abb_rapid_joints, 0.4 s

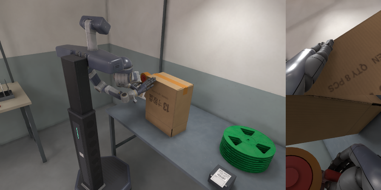R joints -29 65 -107 33 25 -100 -99, 591 -6 278, 92 -35 19, -11 -68 -72, 17, tips 13 28 125, 21 59 125, 4 62 125, -13 64 122, -28 65 110. L joints -8 31 -86 83 -78 -64 101, 422 -216 347, 82 -44 -37, -32 19 -93, 29, tips 55 -104 74, 27 -143 98, 5 -153 102, -17 -145 97, -40 -124 84. Torso joints 660. Base. Camera -691 -934 996, 72 52 -46, 60 -80 2
T_ROB_R: MoveAbsJ [-28.7,65.2,-106.8,33.4,24.6,-100.1,-98.6], vmax, fine, tool0;
T_ROB_R: g_MoveTo 17.4;
T_ROB_R: Set_thumb [13.3,27.9,124.7];
T_ROB_R: Set_index [20.6,58.8,124.6];
T_ROB_R: Set_middle [3.6,61.7,125.0];
T_ROB_R: Set_ring [-12.8,63.9,121.7];
T_ROB_R: Set_little [-28.4,65.1,109.8];
T_ROB_L: MoveAbsJ [-7.8,31.2,-85.8,82.9,-77.7,-64.0,101.1], vmax, fine, tool0;
T_ROB_L: g_MoveTo 29.3;
T_ROB_L: Set_thumb [55.4,-103.8,74.2];
T_ROB_L: Set_index [27.0,-142.8,98.1];
T_ROB_L: Set_middle [4.9,-153.4,102.4];
T_ROB_L: Set_ring [-16.9,-145.5,96.7];
T_ROB_L: Set_little [-39.9,-124.1,84.0];
Set_torso [660.3];
Set_base [0.0,0.0,0.0];

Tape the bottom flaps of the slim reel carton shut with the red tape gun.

T_ROB_R: MoveAbsJ [-30.3,64.9,-105.8,30.5,24.6,-98.4,-97.9], vmax, fine, tool0;
T_ROB_R: g_MoveTo 2.1;
T_ROB_R: Set_thumb [28.3,61.8,110.7];
T_ROB_R: Set_index [20.3,54.7,123.4];
T_ROB_R: Set_middle [3.9,55.7,122.5];
T_ROB_R: Set_ring [-12.4,56.7,119.4];
T_ROB_R: Set_little [-28.4,58.5,108.4];
T_ROB_L: MoveAbsJ [-8.3,31.0,-85.4,82.3,-76.8,-64.0,101.7], vmax, fine, tool0;
T_ROB_L: g_MoveTo 27.7;
T_ROB_L: Set_thumb [54.7,-104.4,74.4];
T_ROB_L: Set_index [25.6,-143.1,97.7];
T_ROB_L: Set_middle [3.9,-153.2,101.7];
T_ROB_L: Set_ring [-18.9,-133.0,109.0];
T_ROB_L: Set_little [-39.9,-123.4,84.7];
Set_base [0.0,-0.1,0.0];
